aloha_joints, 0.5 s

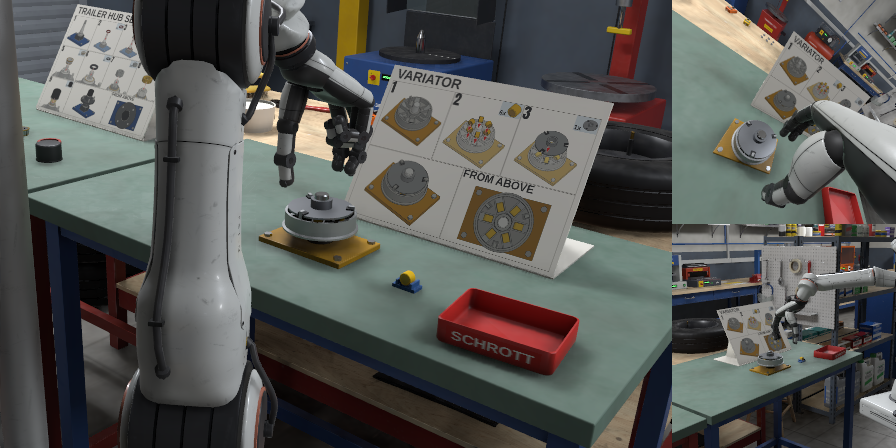R joints -54 1 97 -47 68 34, 454 414 1019, -1 -1 -100, 98 19 -1, 99, tips 21 5 177, 34 124 178, 9 127 178, -14 57 94, -30 56 85. Torso joints 354. Base. Camera -199 -567 1376, 54 76 -36, 83 -56 6
[-0.940, 0.016, 1.686, -0.827, 1.184, 0.600, 0.73, 0.021, 0.005, 0.177, 0.034, 0.124, 0.178, 0.009, 0.127, 0.178, -0.014, 0.057, 0.094, -0.030, 0.056, 0.085, 0.354, 0.000, 0.000, 0.000]

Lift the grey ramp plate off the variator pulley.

[-0.916, 0.162, 1.573, -0.707, 1.036, 0.483, 0.43, 0.021, 0.026, 0.177, 0.034, 0.100, 0.178, 0.009, 0.103, 0.178, -0.014, 0.057, 0.094, -0.030, 0.056, 0.084, 0.354, 0.000, 0.000, 0.000]
